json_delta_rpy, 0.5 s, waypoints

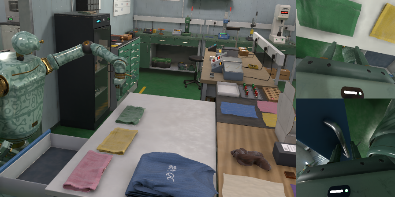R 152 -161 702, 70 43 -58, -64 0 -77, 30. L 591 290 975, -1 -1 -100, 0 -100 1, 57. Base. Camera 1113 -1409 1599, -18 92 -34, 98 21 5

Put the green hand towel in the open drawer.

{"right": {"position": {"x": -27.7, "y": -25.7, "z": 37.9}, "rotation": {"roll": 0.1, "pitch": -2.7, "yaw": -0.5}}, "left": {"position": {"x": 15.5, "y": 24.5, "z": -14.4}, "rotation": {"roll": 0.0, "pitch": -0.1, "yaw": 0.0}, "grip": 0.54}, "base": {"forward": 0.2, "left": 0.0, "turn_left": 0.0}}
